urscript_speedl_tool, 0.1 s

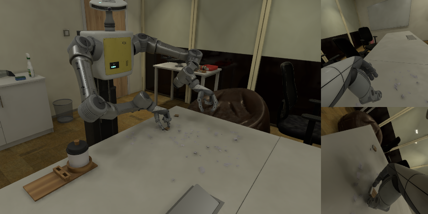R 46 599 1175, 36 87 -35, 74 -3 67, 20, tips 14 24 134, 17 73 136, 6 47 80, -11 43 71. L 270 442 1086, 5 90 -44, -100 8 4, 38, tips 14 -23 134, 26 -78 135, 7 -78 135, -11 -44 71. Base. Camera 1365, 1 37 93, 100 -2 0

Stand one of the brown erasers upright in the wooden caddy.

speedl(in_tool([0.000, 0.000, 0.000, 0.00, 0.00, 0.00]), a=5) # right
rq_move(219) # right
set_thumb([0.001, 0.013, 0.000]) # right
set_index([0.000, -0.014, 0.000]) # right
set_middle([0.000, 0.000, 0.000]) # right
set_ring([0.000, 0.000, 0.000]) # right
speedl(in_tool([0.000, 0.000, 0.000, 0.00, 0.00, 0.00]), a=5) # left
rq_move(160) # left
set_thumb([0.000, 0.000, 0.000]) # left
set_index([0.000, 0.000, 0.000]) # left
set_middle([0.000, 0.000, 0.000]) # left
set_ring([0.000, 0.000, 0.000]) # left
set_base([0.000, 0.000, 0.00])
